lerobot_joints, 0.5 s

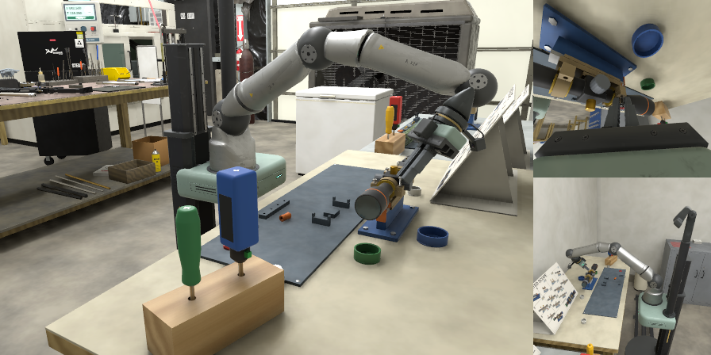R joints 16 54 18 57 -43 100 -43, 609 -197 120, -45 -45 -77, 70 -71 1, 8. Torso joints 469. Base. Camera 783 -1063 378, -48 82 -30, 87 50 -2
{"j1.pos": 16.3, "j2.pos": 53.5, "j3.pos": 17.6, "j4.pos": 56.9, "j5.pos": -42.8, "j6.pos": 100.5, "j7.pos": -43.1, "grip.pos": 7, "t1.pos": 469.4, "forward.pos": 0.0, "left.pos": 0.0, "turn_left.pos": 0.0}

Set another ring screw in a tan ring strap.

{"j1.pos": 15.9, "j2.pos": 55.1, "j3.pos": 17.3, "j4.pos": 55.2, "j5.pos": -42.7, "j6.pos": 101.9, "j7.pos": -43.7, "grip.pos": 0, "t1.pos": 469.4, "forward.pos": 0.0, "left.pos": -0.1, "turn_left.pos": 0.0}
